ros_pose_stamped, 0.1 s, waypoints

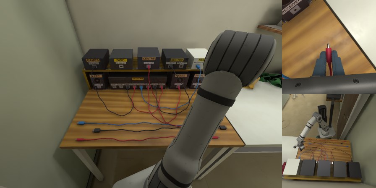R 369 -490 879, 22 -29 -93, -79 -61 0, 11. Base. Head -21 41. Camera 2 120 1359, 70 -27 -66, -36 -93 0
pose: {position: {x: 0.3690, y: -0.4897, z: 0.8787}, orientation: {x: 0.881, y: -0.434, z: 0.168, w: 0.084}}
gripper: {position: 0.0111}
base: {forward: 0.0000, left: 0.0000, turn_left: 0.000}
head: {pan: -0.370, tilt: 0.715}

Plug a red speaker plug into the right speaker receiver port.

pose: {position: {x: 0.4187, y: -0.5065, z: 0.8686}, orientation: {x: 0.938, y: -0.291, z: 0.180, w: 0.056}}
gripper: {position: 0.0000}
base: {forward: -0.0007, left: 0.0000, turn_left: 0.000}
head: {pan: -0.364, tilt: 0.717}
